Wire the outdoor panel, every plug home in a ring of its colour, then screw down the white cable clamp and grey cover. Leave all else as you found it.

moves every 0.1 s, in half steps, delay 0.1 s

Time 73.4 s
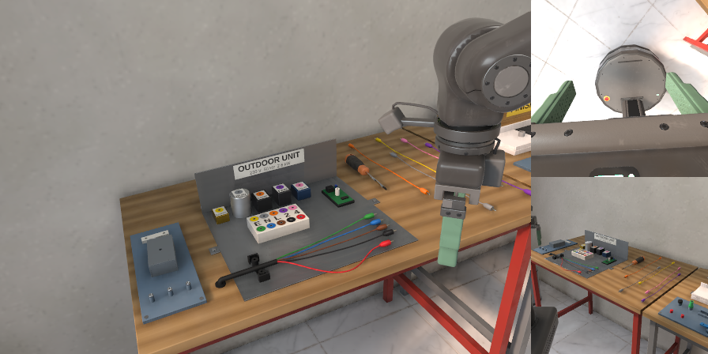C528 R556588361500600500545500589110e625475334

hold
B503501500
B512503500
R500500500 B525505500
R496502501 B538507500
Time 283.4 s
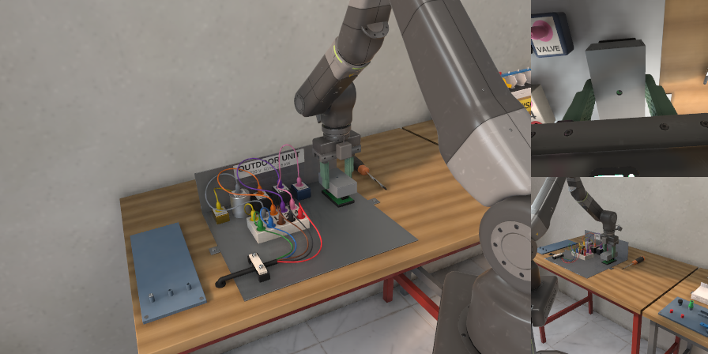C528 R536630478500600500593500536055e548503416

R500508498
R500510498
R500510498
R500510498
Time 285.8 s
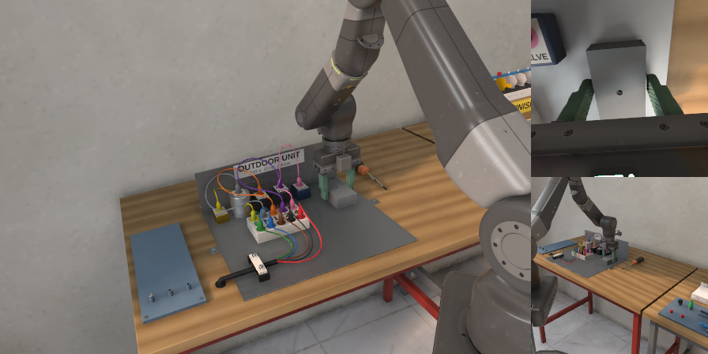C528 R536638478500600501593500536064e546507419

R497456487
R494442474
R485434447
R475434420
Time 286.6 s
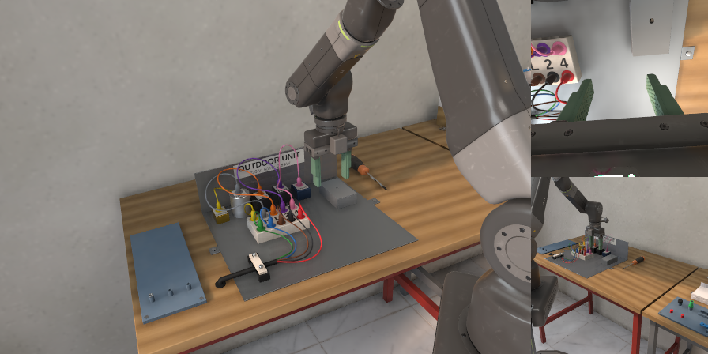C528 R529616456500600501593500536064e549489395

R416488401
R402500406
R395508411
R393510412
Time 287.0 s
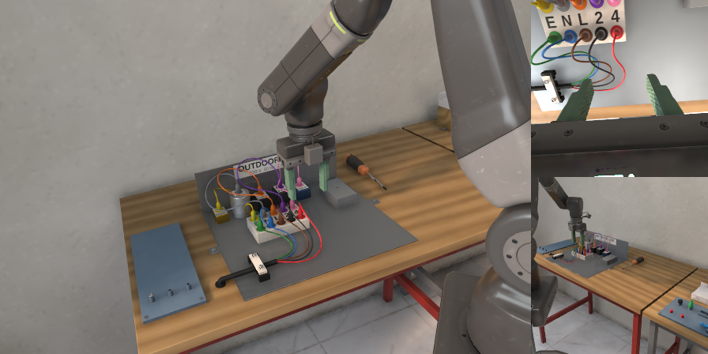C528 R511612435500600501593499536064e545485381

R392512414
R391512418
R391514428
R391518438
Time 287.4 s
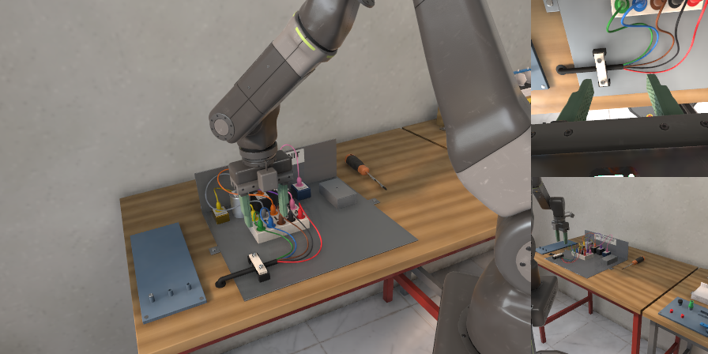C528 R489614417500600501593499536064e534487373

R388520450
R389522456
R388524460
R390524461500500502460
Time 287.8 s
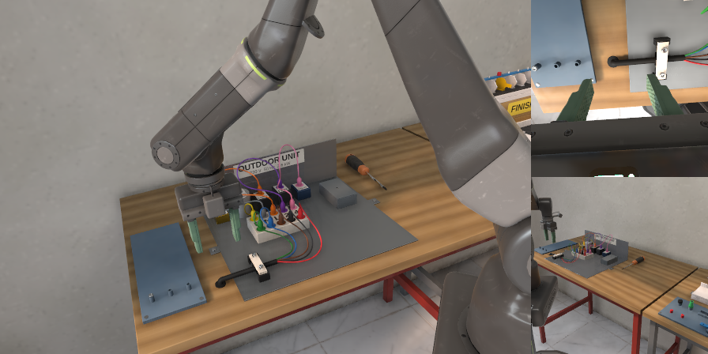C528 R465618406501600501593499536064e520494369

R394524462500500502460
R402524463500500502460
R421530470500500502462
R443534479
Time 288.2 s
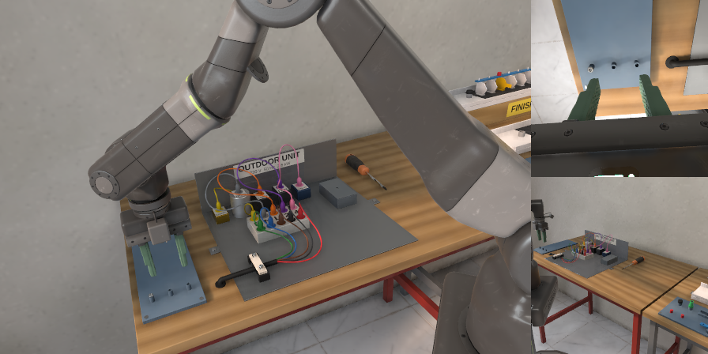C528 R442624397500600501593499536037e506505366

R472530489
R490522498
R500510500
hold
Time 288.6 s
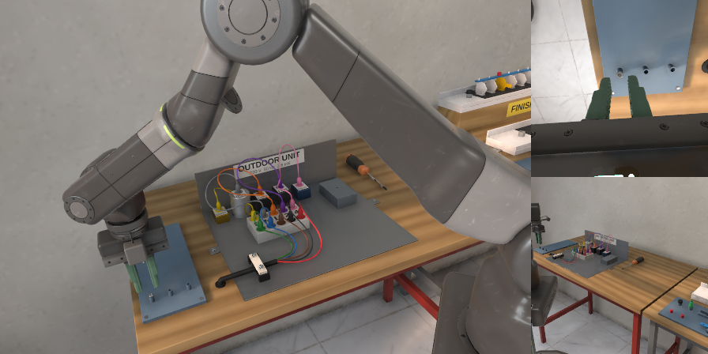C528 R434630394500600501593500536020e499512365

hold
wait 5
R503498503
hold
hold
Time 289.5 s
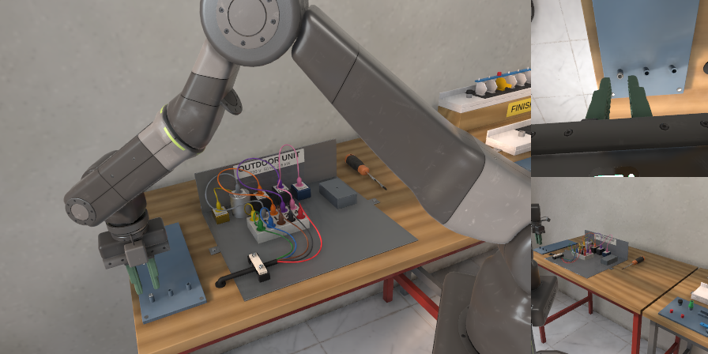C528 R434631395500600501593500536020e499512365

hold
R502510502498500500500
R502520502
R502522502
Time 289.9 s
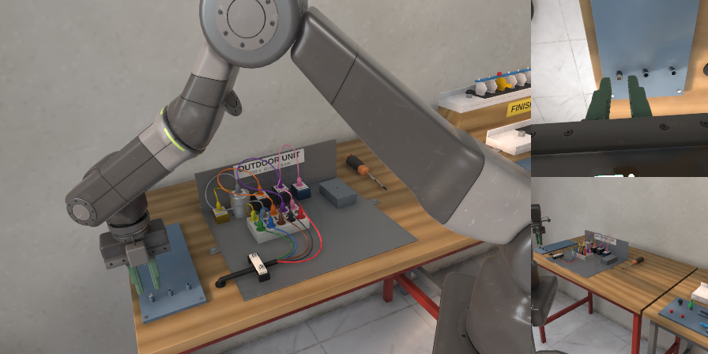C528 R434632395500600500593500536020e498513365

R502514500500500500500
R502510500
R502506500
hold
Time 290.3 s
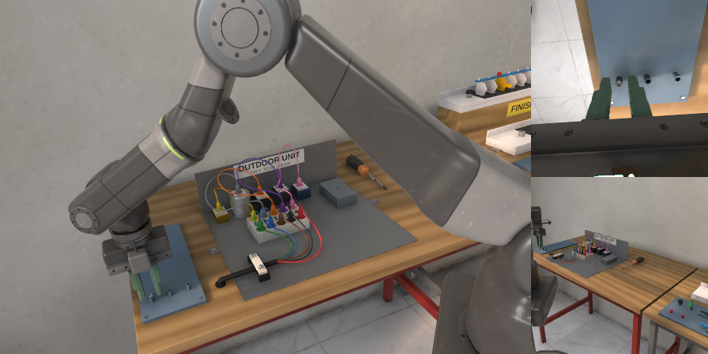C528 R434636395500600500593500536020e497515366

hold
R502498498500500500480
hold
hold
hold
